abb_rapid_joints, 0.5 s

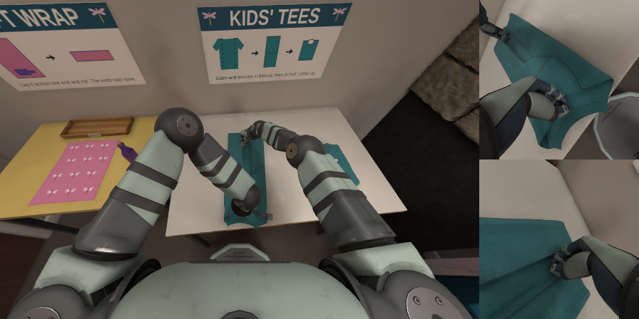R joints 88 -7 21 37 6 -20 -32, 670 -30 13, -5 -2 -100, 87 48 -6, 0, tips 13 33 104, 17 44 105, 3 44 105, -11 40 102. L joints 105 -14 51 117 54 18 32, 303 -24 16, -36 3 -93, -93 7 36, 3, tips 13 -32 104, 18 -47 105, 3 -47 105, -10 -48 102. Torso joints 756. Base. Head 0 56. Camera 125 0 677, 56 0 -83, 0 -100 0
T_ROB_R: MoveAbsJ [88.0,-7.3,21.4,37.0,6.4,-19.7,-31.9], vmax, fine, tool0;
T_ROB_R: g_MoveTo 0.0;
T_ROB_R: Set_thumb [12.9,33.1,104.1];
T_ROB_R: Set_index [17.2,44.5,104.7];
T_ROB_R: Set_middle [3.2,44.1,104.8];
T_ROB_R: Set_ring [-10.5,40.3,102.0];
T_ROB_L: MoveAbsJ [105.4,-14.4,50.9,117.1,53.7,17.9,32.0], vmax, fine, tool0;
T_ROB_L: g_MoveTo 3.2;
T_ROB_L: Set_thumb [12.7,-31.7,104.3];
T_ROB_L: Set_index [17.8,-47.5,105.1];
T_ROB_L: Set_middle [3.2,-47.5,104.9];
T_ROB_L: Set_ring [-10.3,-48.2,102.4];
Set_torso [755.8];
Set_base [0.0,0.0,0.0];
Set_head [0.0,56.1];

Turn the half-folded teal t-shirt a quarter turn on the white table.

T_ROB_R: MoveAbsJ [91.4,-6.5,21.5,45.2,4.3,-16.2,-33.9], vmax, fine, tool0;
T_ROB_R: Set_thumb [13.0,33.1,104.1];
T_ROB_R: Set_index [17.3,45.1,104.9];
T_ROB_R: Set_middle [3.1,45.2,105.0];
T_ROB_R: Set_ring [-10.5,40.7,102.0];
T_ROB_L: MoveAbsJ [100.8,-16.1,55.9,114.8,61.4,17.0,37.4], vmax, fine, tool0;
T_ROB_L: g_MoveTo 6.3;
T_ROB_L: Set_thumb [12.7,-31.1,104.4];
T_ROB_L: Set_index [18.3,-53.6,106.8];
T_ROB_L: Set_middle [3.7,-48.1,105.3];
T_ROB_L: Set_ring [-10.3,-48.7,102.5];
Set_torso [754.7];
Set_base [0.1,0.0,0.0];
